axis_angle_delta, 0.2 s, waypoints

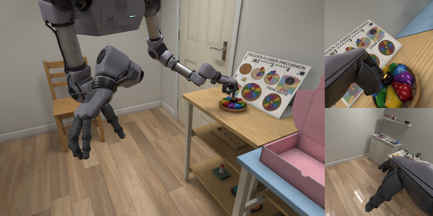R 341 -367 253, 34 -11 -93, -6 -99 10, 96, tips 15 -12 123, 26 105 124, 5 106 125, -16 106 122, -40 102 103. L 408 520 74, 29 19 -94, -78 -52 -35, 0, tips 21 -44 80, 20 -45 124, 5 -43 74, -11 -40 66, -27 -38 60. Base. Camera 705 -634 566, -51 73 -45, 83 56 -1

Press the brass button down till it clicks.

right position: -0.1 -0.4 0.2; rotation: -0.94 0.34 0.01 0.2
left position: -0.7 -0.4 -2.5; rotation: -0.31 0.87 0.37 1.7; thumb: 0.0 0.0 -0.1; index: 0.0 -0.3 0.2; middle: 0.0 0.0 0.0; ring: 0.0 0.0 0.0; little: 0.0 0.0 0.0
base: 0.0 0.0 0.0
